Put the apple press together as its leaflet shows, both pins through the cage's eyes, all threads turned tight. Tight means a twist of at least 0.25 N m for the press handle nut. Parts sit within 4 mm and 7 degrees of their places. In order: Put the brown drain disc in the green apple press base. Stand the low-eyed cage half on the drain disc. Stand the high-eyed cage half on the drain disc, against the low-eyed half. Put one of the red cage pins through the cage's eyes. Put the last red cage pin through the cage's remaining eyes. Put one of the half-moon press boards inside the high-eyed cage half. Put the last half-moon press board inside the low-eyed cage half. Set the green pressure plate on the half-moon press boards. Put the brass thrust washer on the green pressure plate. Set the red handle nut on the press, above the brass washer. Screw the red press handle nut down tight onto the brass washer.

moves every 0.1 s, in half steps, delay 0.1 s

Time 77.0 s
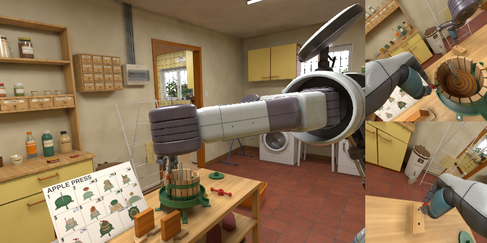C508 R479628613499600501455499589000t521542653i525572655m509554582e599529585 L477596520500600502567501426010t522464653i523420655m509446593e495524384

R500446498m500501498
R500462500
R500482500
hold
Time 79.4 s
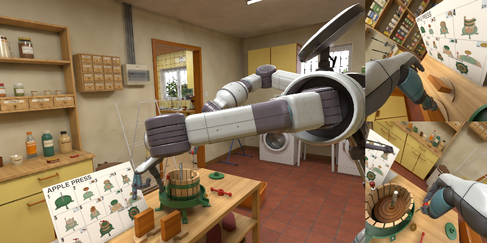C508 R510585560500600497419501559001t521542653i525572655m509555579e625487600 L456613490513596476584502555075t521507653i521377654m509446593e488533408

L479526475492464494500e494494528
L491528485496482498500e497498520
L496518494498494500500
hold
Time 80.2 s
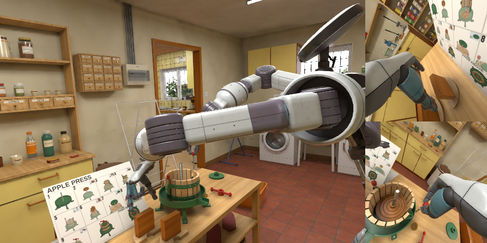C508 R510586559500600497419502559001t522543653i525572655m509556578e625488600 L452619485524594476565503576077t521508653i521376654m509446593e487533414

R504504492
R505506490
R505506490
R505506490
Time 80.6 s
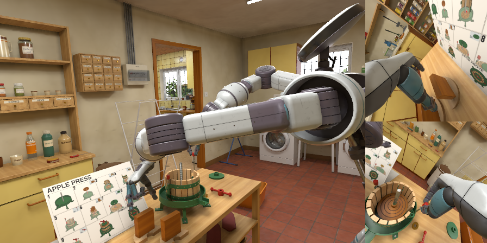C508 R511587558500600497419502559001t522543653i525572655m509556578e625488600 L452619485524594476565503576077t521508653i521376654m509446593e487533414

R504506492502500500500
R504504492
R505504490
R505504490
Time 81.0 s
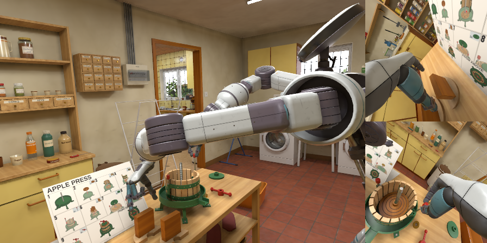C508 R512588556500600497419501559001t522543653i525572655m509556578e624488600 L452619485524594476565503576077t521508653i521376654m509446593e487533414

R504506492
R502510496
R500512498
R500512498
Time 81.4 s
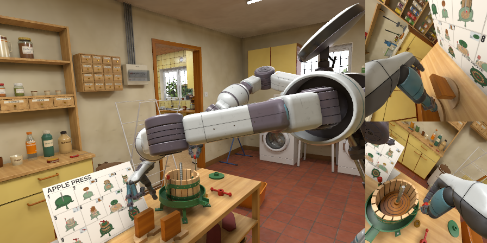C508 R513590555500600497419501559001t522543653i525572655m509556578e623489600 L452619485524594476565503576077t521508653i521376654m509446593e487533414

R500510500
R500510500
R500510500
R500512500
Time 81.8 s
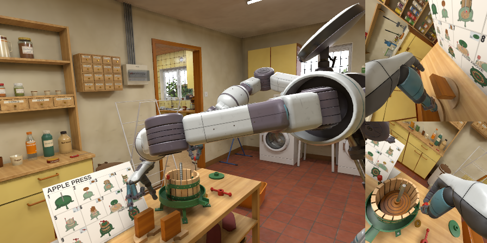C508 R513592555500600497419501559001t522543653i525572655m509556578e623491600 L452619485524594476565503576077t521508653i521376654m509446593e487533414

R500512500
R500512500
R500510500
R496506502
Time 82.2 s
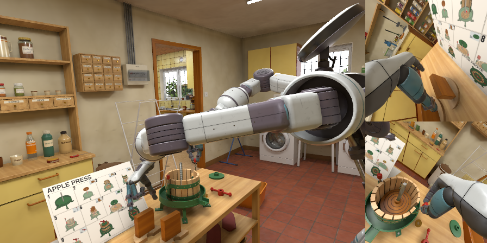C508 R513595555500600497419502559001t522543653i525572655m509556578e622492600 L452619485524594476565503576077t521508653i521376654m509446593e487533414

R492502506
R492500508
R491500510t504514495i502485494
R489500509
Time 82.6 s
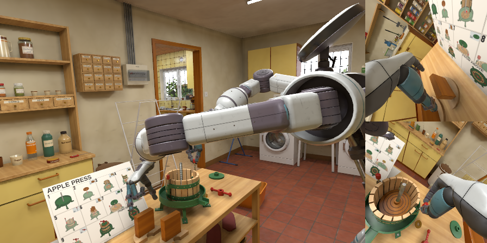C508 R511595556500600497419502559001t522543653i525573655m509556578e622493600 L452619485524594476565503576077t521508653i521376654m509446593e487533414

R490500507
R492500508
R492500508
R492500508e496494496
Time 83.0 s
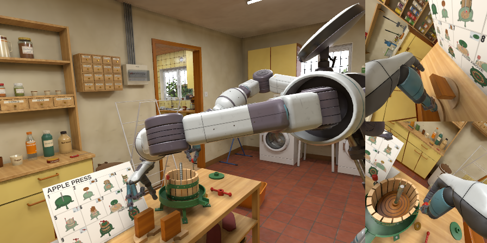C508 R509595558500600497419502559001t523543653i524573655m509556578e621494600 L452619485524594476565503576077t521508653i521376654m509446593e487533414

R494500506
hold
hold
Rt501514496
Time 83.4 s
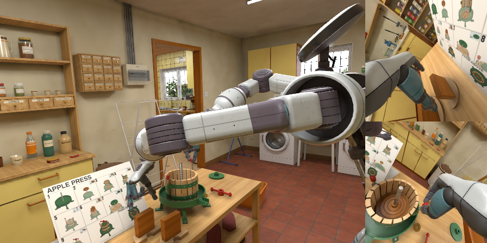C508 R508595558500600497419502559001t523543653i524573655m509556578e621493599 L452619485524594476565503576077t521508653i521376654m509446593e487533414

hold
R500504500
R500508502
R500512502
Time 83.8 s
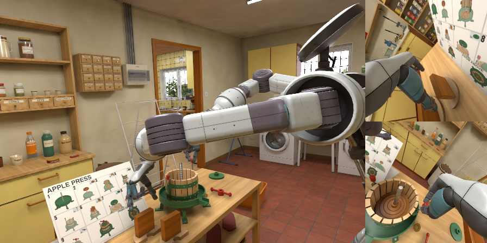C508 R508596558500600497419502559001t523543653i524573655m509556578e621493599 L452619485524594476565503576077t521508653i521376654m509446593e487533414

R500512502
R500512502
R500512500
R502512500
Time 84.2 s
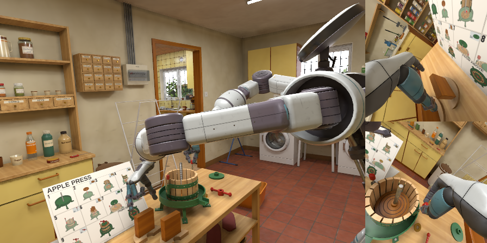C508 R508598559500600497419502559001t523543653i524573655m509556578e620495599 L452619485524594476565503576077t521508653i521376654m509446593e487533414

R502514498
R502512498
R502512498
R502510498
